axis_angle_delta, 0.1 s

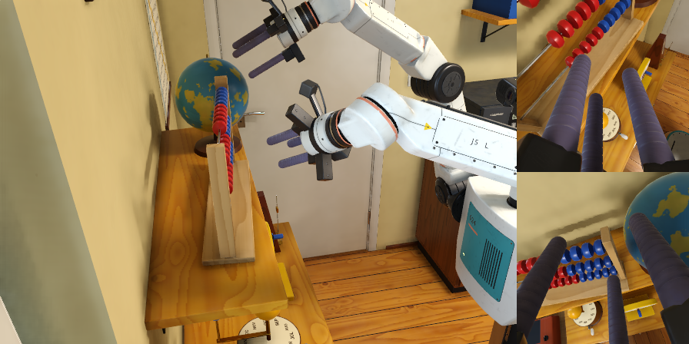R 705 -194 725, 88 -8 -47, 15 -88 44, 76. L 667 68 607, 49 -71 -50, -80 -60 7, 41. Camera 811 863 1002, -10 -87 -48, -99 15 -6

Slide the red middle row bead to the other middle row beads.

right position: -1.7 0.2 0.6; rotation: 0.10 0.99 0.01 0.5; gripper: 11.6
left position: -1.2 0.6 0.4; rotation: 0.12 0.70 -0.70 2.8; gripper: 8.1
